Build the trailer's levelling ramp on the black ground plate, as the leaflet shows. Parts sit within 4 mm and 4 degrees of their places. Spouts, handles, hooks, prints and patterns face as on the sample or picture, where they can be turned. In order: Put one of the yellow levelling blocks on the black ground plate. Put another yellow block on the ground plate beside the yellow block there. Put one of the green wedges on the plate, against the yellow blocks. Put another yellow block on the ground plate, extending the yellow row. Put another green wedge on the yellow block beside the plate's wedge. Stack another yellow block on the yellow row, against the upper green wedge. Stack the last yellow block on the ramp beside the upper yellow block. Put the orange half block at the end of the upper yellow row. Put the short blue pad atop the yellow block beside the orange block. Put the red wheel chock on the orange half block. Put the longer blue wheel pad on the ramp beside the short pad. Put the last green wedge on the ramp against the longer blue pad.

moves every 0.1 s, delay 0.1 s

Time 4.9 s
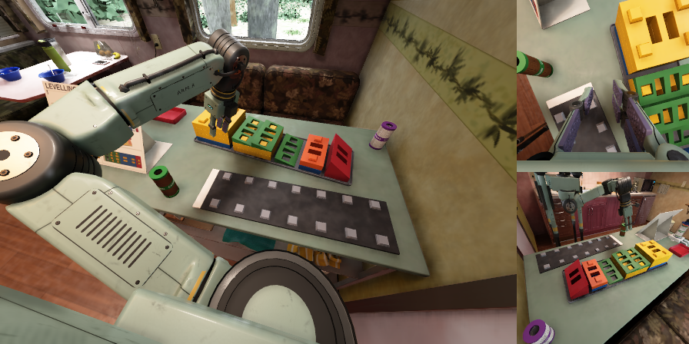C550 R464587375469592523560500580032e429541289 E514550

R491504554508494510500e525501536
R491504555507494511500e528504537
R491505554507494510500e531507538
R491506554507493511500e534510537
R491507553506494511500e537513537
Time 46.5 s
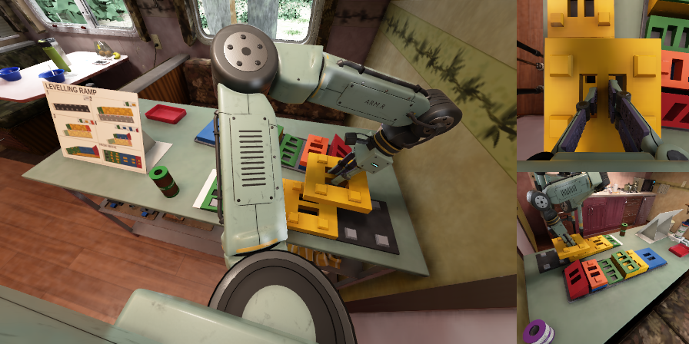C550 R561603330464593510527500596017e492527324 E514550

R542517469
R540518470500499499500
R535520474500499499500
R528521479
R519519486
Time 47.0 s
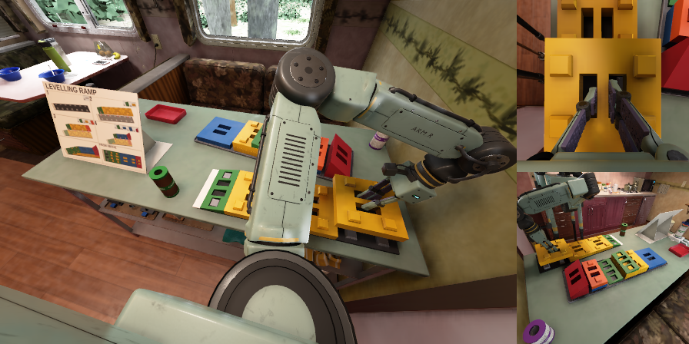C550 R581613315463593509525500597017e516535328 E514550

R511514492
R504507497
R501501499
hold
hold
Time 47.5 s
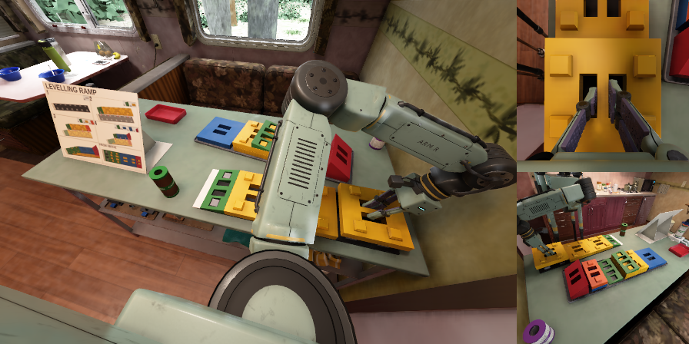C550 R586619311464593509525500597017e523539328 E514550

R500501500
R499508499501499500500
R498515499
R498515500
R498512500
R499509500
